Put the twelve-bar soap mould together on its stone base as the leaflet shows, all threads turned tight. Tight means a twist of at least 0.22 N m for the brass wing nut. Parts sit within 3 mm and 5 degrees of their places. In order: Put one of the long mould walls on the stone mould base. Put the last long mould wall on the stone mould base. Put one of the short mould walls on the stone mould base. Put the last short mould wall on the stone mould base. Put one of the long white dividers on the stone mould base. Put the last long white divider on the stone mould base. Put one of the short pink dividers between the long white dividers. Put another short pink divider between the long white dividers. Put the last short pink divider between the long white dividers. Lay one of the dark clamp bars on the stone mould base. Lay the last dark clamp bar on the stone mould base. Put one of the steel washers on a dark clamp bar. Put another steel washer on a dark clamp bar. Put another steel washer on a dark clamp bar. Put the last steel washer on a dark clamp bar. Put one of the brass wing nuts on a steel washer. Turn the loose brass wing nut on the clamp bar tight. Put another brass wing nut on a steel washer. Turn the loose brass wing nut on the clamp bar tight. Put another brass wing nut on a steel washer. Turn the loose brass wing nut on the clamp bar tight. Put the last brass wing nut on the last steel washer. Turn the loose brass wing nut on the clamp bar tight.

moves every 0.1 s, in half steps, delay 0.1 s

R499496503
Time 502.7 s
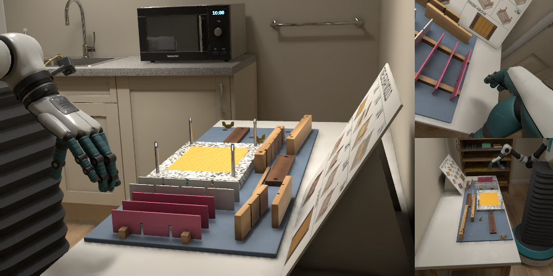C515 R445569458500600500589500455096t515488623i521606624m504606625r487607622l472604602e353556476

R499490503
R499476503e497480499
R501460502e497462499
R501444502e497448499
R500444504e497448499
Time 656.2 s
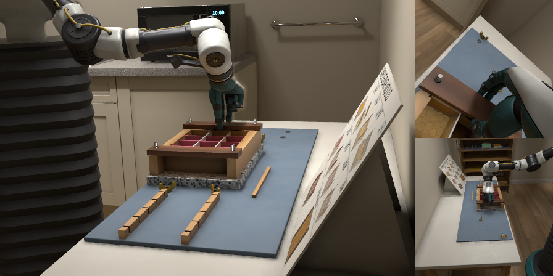C515 R505578585500600501526499596040t515519624i524574625m506574625r490542556l478542551e424521578

Rt500497500m500504500r500499504l500499503
Rm500501500r500498507l501498505
Rr500500504l501500503
Rr500500503l500500503
R497496503r500500502l500500502
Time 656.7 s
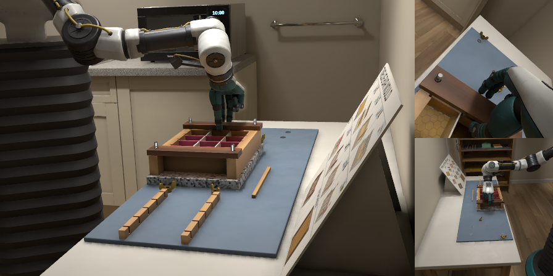C515 R505578585501600501526499596048t515515624i524578625m506578626r490541563l478540556e424521578

Rr500500502
Rr500500502l500500501
R496496501l501500501
Rr500499501
hold
R496482501l500499501
R496458501
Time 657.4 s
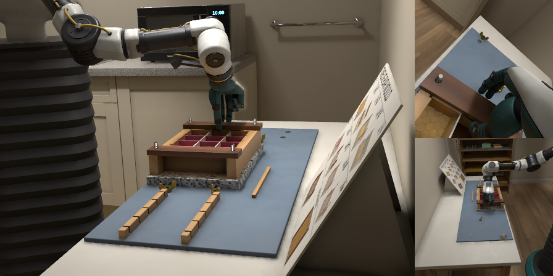C515 R505577585501600501526499596048t515515624i524578625m506578626r490540566l479540559e424520577

R498442501
R499440503
R499452503
R497472503
hold
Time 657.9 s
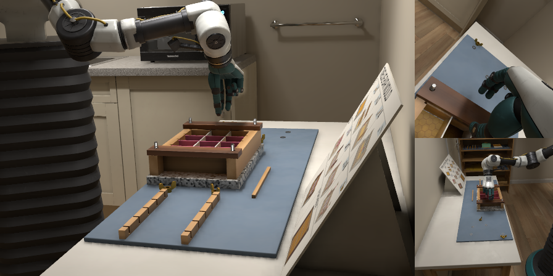C515 R505566585501600500526499596048t515515624i524578625m506578626r490540566l479539560e423517573

hold
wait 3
Rt500497501i499504501m500496498
Rt500489501i497513501m499480487
Rt501480500i495521500m499471472
Rt500478498i494521497m500474459
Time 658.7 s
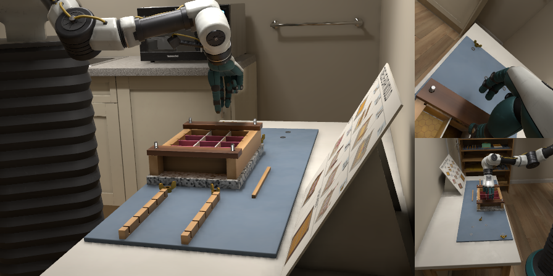C515 R505566585501600501526499596053t515508626i522588627m505563617r490540566l479539560e423517573

Rt500484498i494513497m501486468
Ri497505498
Rm501498493
Rm500500495
hold
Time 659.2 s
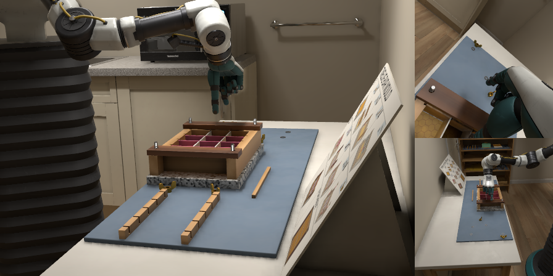C515 R505566585501600501526499596070t515488623i515605624m506543577r490540566l479539560e423517573

R498498507t500511501i499494501
R499504524500510500500t500516500i499488501
R501510547500520500500t500514498i500488501
R500516566500530500500t500510493i500492498
R502518577499536498500t501512485i500491489
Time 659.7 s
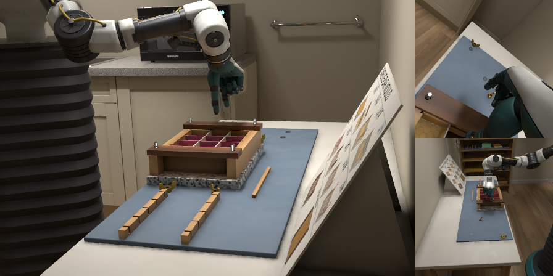C515 R505567591500600501535499594048t515505623i515591626m506543575r490540566l479539560e419521574

R502520583499538498500t501510486i501488482
R502520583500538500500t501511490i501490485
R503522585500538500500t501510496i502490493
R502522583500538500500i502490499
R502520583500538500500t500503500i500495500
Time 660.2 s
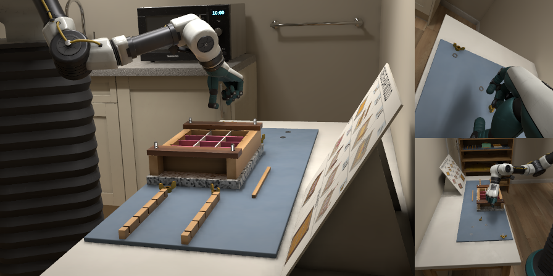C515 R506574611500600500563500577021t517522607i517573608m506543575r490540566l479539560e413534587

R501520581500538500500t500499500i500496500
R501520581500536500500t500499500
R501522581498536501500t500502500
R504520582497538499500t500501499i500498499
R504522582497538499500t500504498i501495498m500500498r500500498l500501498
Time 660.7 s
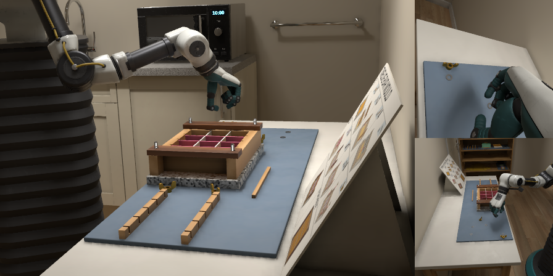C515 R507579631500600500585500553016t517524607i517568608m506543574r490540566l479539560e410545613

R503520580500538500500t500501499i500498499m500500499r500501500l501500500
R501522575500534500500t501504499i501496499m500500498r500500499l501500499
R501526558497526499500t500500501i499503501m500500501r500500501l500500501
R500528539497518499500
R498518518i499503501l500500501
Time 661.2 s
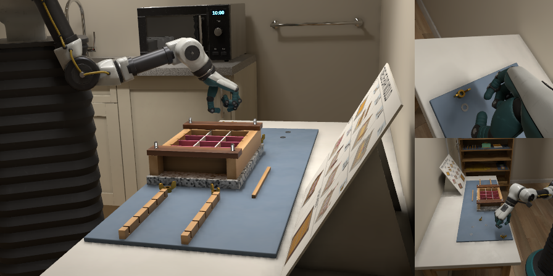C515 R508586649500600500596500527012t517527606i517566607m506543573r490540565l479539559e407547635

R498506505
hold
hold
hold
hold
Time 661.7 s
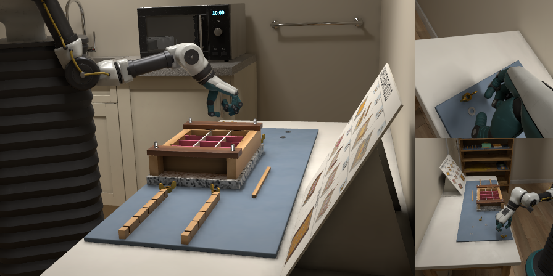C515 R508588650500600500597500525014t517526606i517568608m506543574r490540566l479539560e406547636

hold
R500498500
hold
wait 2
R498514501
R498532501
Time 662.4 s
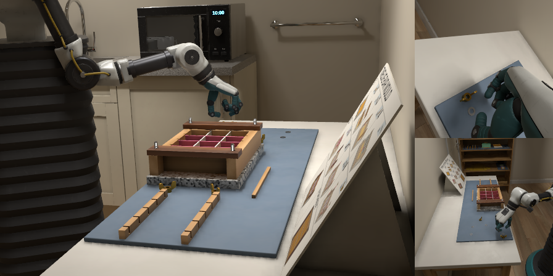C515 R509589650500600500597500525014t517526606i517568608m506543574r490540566l479539560e407547636

R497544499
R499542498
R499532498
R498520501
R499508503
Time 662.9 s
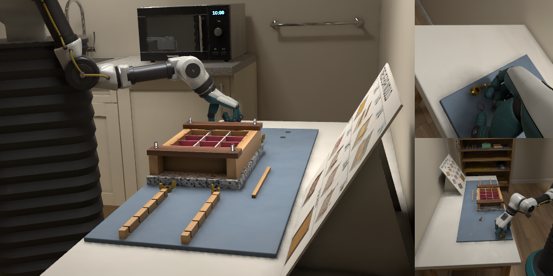C515 R509598649500600500597500525014t517526606i517568608m506543574r490540566l479539560e407547635

hold
hold
Rt501505500i501496501
hold
Ri500495500
R494502502501500502500t500502500i500495500
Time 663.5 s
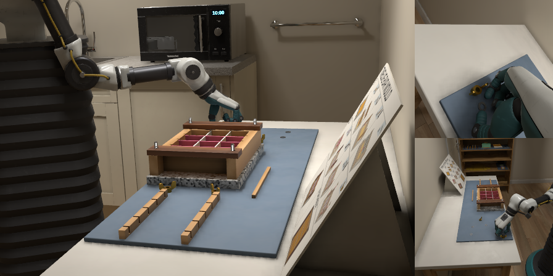C515 R509598649501600500597500525009t518530606i518565608m506543574r490540566l479539560e407547635

Ri500495500
Rt500501500i501495500
Rt500502500i501495500
Rt500503500i501495500
Rt500503500i500495500
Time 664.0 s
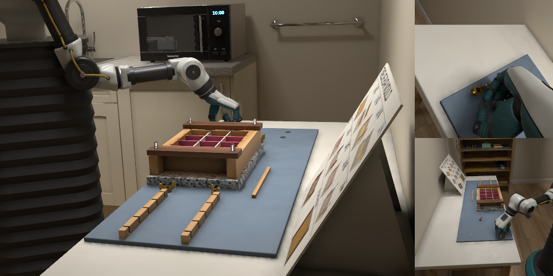C515 R509599649500600500597500525003t518533606i519560608m506543574r490540566l479539560e407547635

Rt500499500i500499500
Rt500502498i500497498m500500499r500500499l500500499
R496502500t501503498m500500497r500500497l501500497
Ri501496498
Rm500500497r500500497l501500497
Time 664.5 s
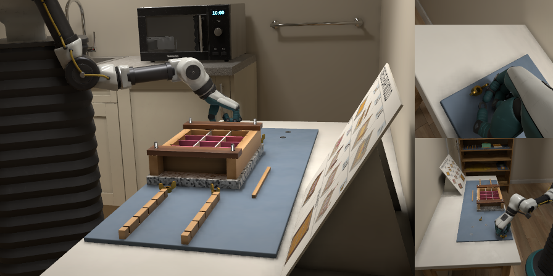C515 R509599649500600500597500525003t518533606i518559607m506543572r490540564l479539558e407547635

Rm500500497r500500497
Rm500500497r500500497l500500498
Ri500496499m500500497r500500497l500500498
hold
R496496501m500501497r500501498l500501498
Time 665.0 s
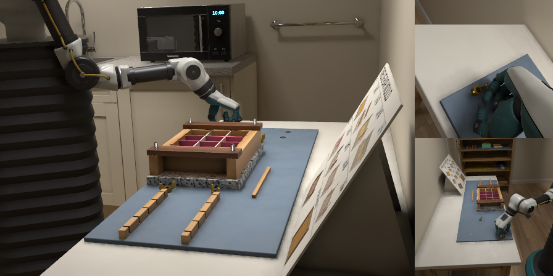C515 R509599649500600500597500525003t518533606i518559607m506543567r490540560l479539554e407547635

R496488501
R498480501t500504498l500501499
R498472501i501496498r499501499l500501499
R499460503
R499440503
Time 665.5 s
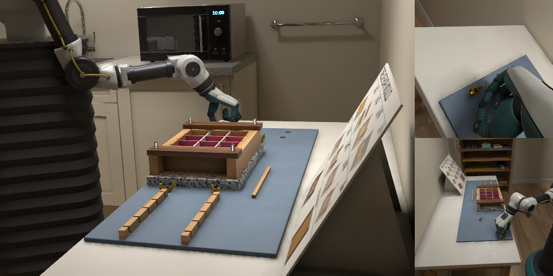C515 R509595649500600500597500525003t518533606i518559608m506544565r490541558l478541552e406547635

R499422503
R498408501
R498412501
R498426501
R499452503
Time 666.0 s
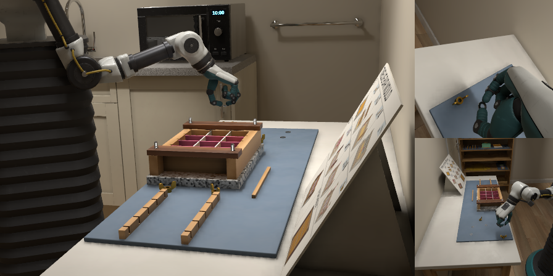C515 R508576649500600500597500525003t518533606i519559608m506544565r490542557l478541552e409546636

R499476503
hold
hold
R488496475500512500500
R477496447500524500500
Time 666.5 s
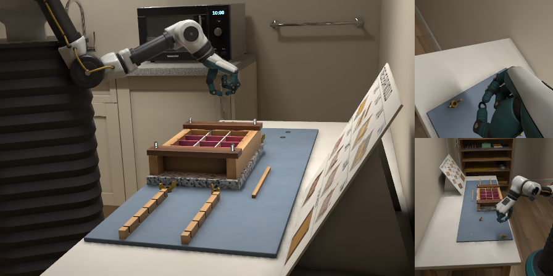C515 R508572649500600500597500525003t518533606i519559608m506544565r490542557l478541552e409546635

R465496421500534500500
R461496410500538500500
R459496405500540500500
R460494404497540499500
R460494404498542501500
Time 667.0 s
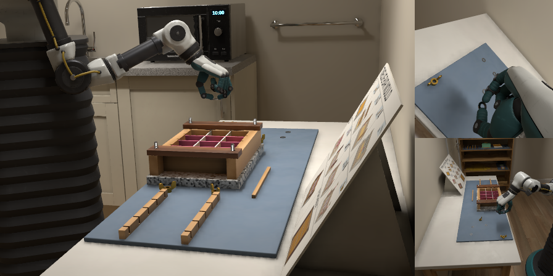C515 R500572628500600501600500494003t518533606i519559608m506544565r490542557l478541552e400549619

R461496406498542501500
R461496406500542500500
R461496406500540500500
R460496404498540501500
R463498409498540501500
